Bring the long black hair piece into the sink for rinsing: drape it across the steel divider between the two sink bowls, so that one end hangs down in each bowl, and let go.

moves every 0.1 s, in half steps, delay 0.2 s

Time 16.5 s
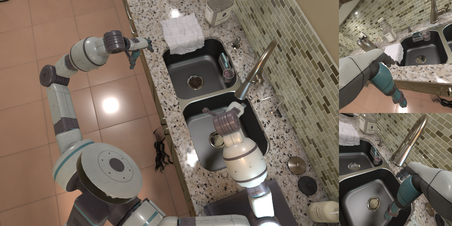C569 R568788357500600500567500574119t521486652i530630654m506630655e593780240 L464790443500600500432500427119t522514652i530370654m506370654e350799419

hold
R499500493 L496506494
R494500482 L490514487498500499500
R488498467 L478530474497498497500
R481498451 L466546462495496496500
R478498439 L456562449495496496500
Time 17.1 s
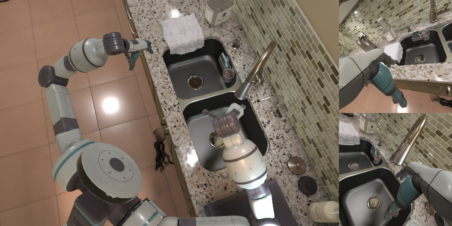C569 R567788355500600500567500574119t521486652i530630654m506630655e593780238 L463792441500600499432500426119t522514652i530370654m506370654e349799419

R477500436 L453574441493496495500
R479500437 L453584441494496493500
R479500437 L456590445494496493500
R479500437 L461594449493496495500
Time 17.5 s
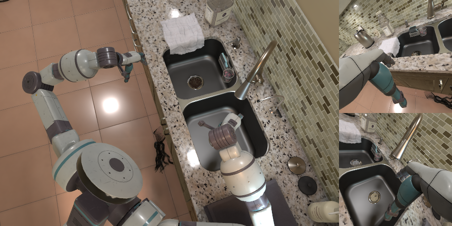C569 R563788342500600501567499574119t521486652i530630654m506630655e592781229 L454806430504600496435499424119t522514652i530370654m506370654e331799409

R480500440 L465598455493498495500
R484500450e491494453 L470604462493498495500
R487500462 L477608467494498493500
R493500480 L485610474
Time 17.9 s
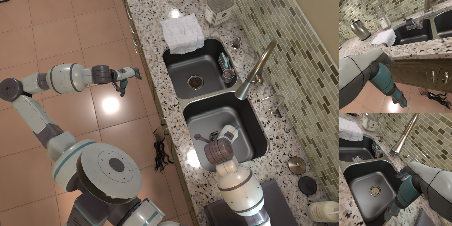C569 R558788329500600501567499574119t521486652i530630654m506630655e591782217 L446827419508599492436499423119t522514652i530370654m506370654e311788394

L489612480497500497500e485490485
L496614488497500497500
R499500502 L500614494498500495500
L506616496
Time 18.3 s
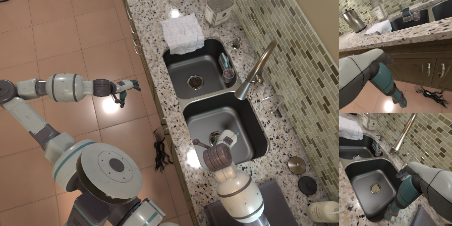C569 R557788325500600501567499574119t521486652i530630654m506630655e590781212 L443851414511599489437499422119t522514652i530370654m506370654e305782387

L509614499499502497500
L510616502
L510616502499500497500
L512614503
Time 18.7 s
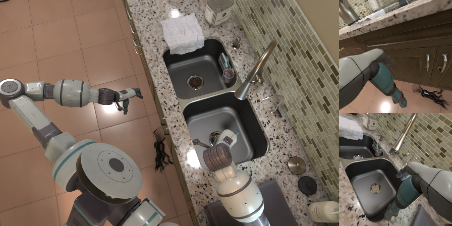C569 R557788325500600500567500574119t521486652i530630654m506630655e590780212 L444875413513598488436499423119t522514652i530370654m506370654e308787390

L512612503501502498500
L512614503501502498500
L510614502499500497500
L510614502500500496500
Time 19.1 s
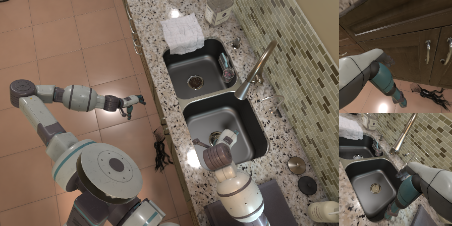C569 R557788325500600500567500574119t521486652i530630654m506630655e590780212 L447900413515598487435500424119t522514652i530370654m506370654e314800396

L512614503
L510614502501502498500e534568512
L512614503501502498500
L512612503
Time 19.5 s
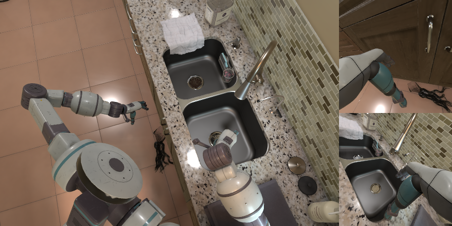C569 R557788325500600500567500574119t521486652i530630654m506630655e590780212 L450925413517598486435500424119t522514652i530370654m506370654e320815399

L510614502501500498500
L510612502500500496500
L512612503e533578488
L512614503501500498500e537578485
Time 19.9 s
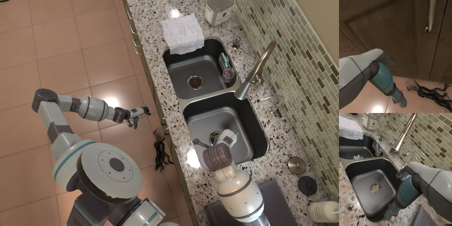C569 R557788325500600500567500574119t521486652i530630654m506630655e590781212 L452949414518597486434501425119t522514652i530370654m506370654e327831400

L512614503501502498500
L510612502
L510614502501500498500
L510614502500500496500e540586460
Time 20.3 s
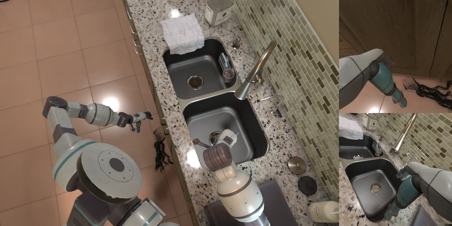C569 R557788325500600500567500574119t521486652i530630654m506630655e590781212 L455974414520597485433502426119t522514652i530370654m506370654e335848396

L510614502
L509606504501500498500
L508594501501500498500
L507572503
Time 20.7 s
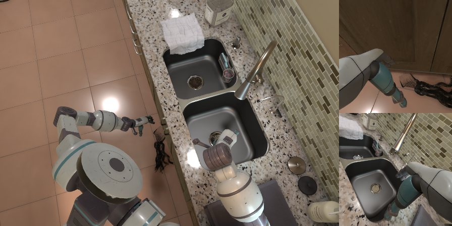C569 R557788325500600500567500574119t521486652i530630654m506630655e590781212 L457998415522596484433503426119t522514652i530370654m506370654e344866389

L504550500
L504526502
L500510500
hold
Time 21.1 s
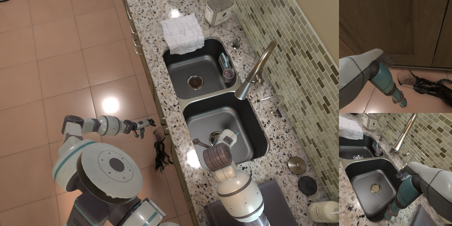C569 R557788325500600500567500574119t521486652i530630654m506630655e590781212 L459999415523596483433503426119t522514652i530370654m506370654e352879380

hold
hold
L500502500
R500498500e502506505 L500510500e496518488
Re502512510 L499520497e493532480
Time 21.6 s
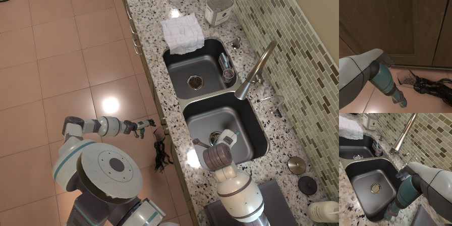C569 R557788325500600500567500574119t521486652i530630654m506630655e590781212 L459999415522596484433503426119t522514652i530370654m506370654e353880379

R500498500e505518513 L499530497e492540482
Re505518515 L499532502e494544484
Re506522518 L498536499e494546484
Re508522518 L500536500e494548484
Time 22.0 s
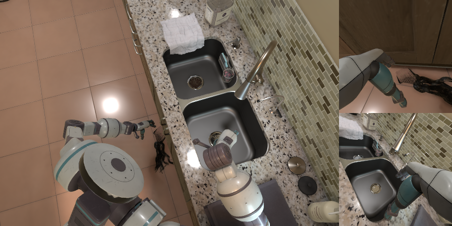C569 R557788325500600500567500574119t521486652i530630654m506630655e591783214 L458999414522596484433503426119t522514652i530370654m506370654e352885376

R500500500e506522518 L500534500e495546485
Re506520518 L502530501e495542487
Re505514513 L503520503e496534488
R500502500 L502514501e496524488
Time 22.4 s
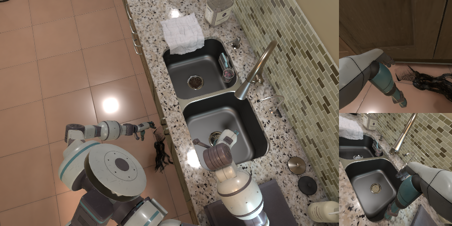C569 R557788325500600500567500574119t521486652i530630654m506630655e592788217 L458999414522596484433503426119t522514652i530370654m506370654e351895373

R500500500 L501504503501500498500e498514488
Le499506491
L501500503
hold
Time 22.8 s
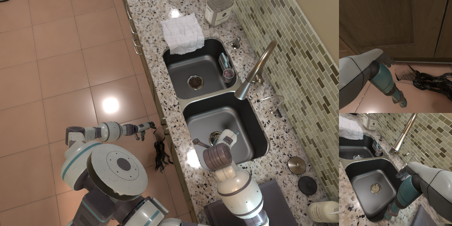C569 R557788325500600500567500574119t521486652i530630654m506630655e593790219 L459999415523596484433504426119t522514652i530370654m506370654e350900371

hold
L507510499501498503500t500499500i500501500m500502500
L515520500503494503500t500495501i500505501m500505500
L526536500504488506500t500492501i500508501m500508500
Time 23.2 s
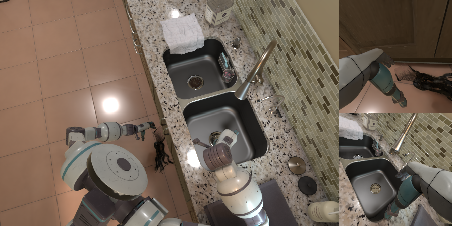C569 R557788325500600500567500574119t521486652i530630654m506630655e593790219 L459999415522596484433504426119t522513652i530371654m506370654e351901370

L531552504507482509500t500490501i500509501m500510500
L536560502507482509500t500490500i500510500m500511500
L534560501507484509500t500495500i500504500m500505500
L532554502506488507500t499495500i500503500m500505500
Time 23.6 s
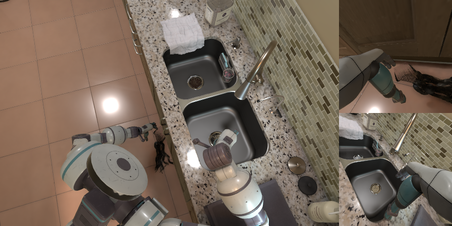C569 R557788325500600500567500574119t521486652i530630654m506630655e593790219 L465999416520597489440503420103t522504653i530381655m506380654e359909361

L526548500505492504500t500496500m500501500
L517538501t500489501i500506500m500503500
L513528501t500499500i500501500
L506516500i500501500
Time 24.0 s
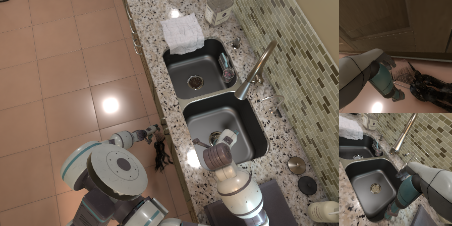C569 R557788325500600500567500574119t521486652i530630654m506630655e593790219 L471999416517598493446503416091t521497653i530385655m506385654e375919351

L503506499
hold
hold
hold
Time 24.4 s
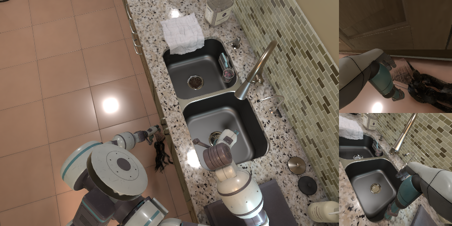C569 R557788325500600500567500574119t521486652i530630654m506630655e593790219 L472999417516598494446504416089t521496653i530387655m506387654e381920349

L500504500
L500510500
L500512500
L500512500
L502510501
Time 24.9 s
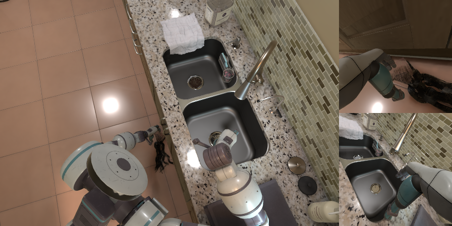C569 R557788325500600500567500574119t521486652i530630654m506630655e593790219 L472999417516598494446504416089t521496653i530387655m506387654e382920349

L500512500
L500512500
L498512499
L500512500
